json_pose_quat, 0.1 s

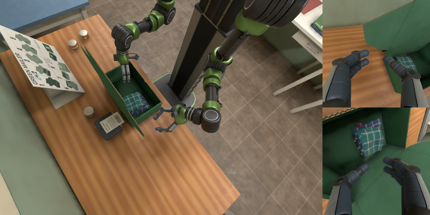R 437 -61 169, 34 58 -74, 18 73 65, 32, tips 0 -25 146, 12 24 147, -12 24 147. L 456 261 252, 77 -29 -57, -35 -94 1, 33, tips 0 26 145, 12 -25 147, -12 -24 147. Base. Camera 605 344 934, -28 -19 -94, -79 60 12
{"right": {"position": [0.437, -0.061, 0.169], "rotation": [0.131, 0.146, 0.922, 0.334], "gripper": 0.032, "thumb": [0.000, -0.025, 0.146], "index": [0.012, 0.024, 0.147], "middle": [-0.012, 0.024, 0.147]}, "left": {"position": [0.456, 0.261, 0.252], "rotation": [0.083, 0.874, -0.154, 0.454], "gripper": 0.033, "thumb": [0.000, 0.026, 0.145], "index": [0.012, -0.025, 0.147], "middle": [-0.012, -0.024, 0.147]}, "base": [0.000, 0.000, 0.000]}

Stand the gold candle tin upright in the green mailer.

{"right": {"position": [0.439, -0.077, 0.177], "rotation": [0.162, 0.204, 0.905, 0.337], "gripper": 0.036, "thumb": [0.000, -0.028, 0.146], "index": [0.012, 0.026, 0.147], "middle": [-0.012, 0.027, 0.147]}, "left": {"position": [0.455, 0.261, 0.252], "thumb": [0.000, 0.025, 0.145], "index": [0.012, -0.024, 0.147]}}
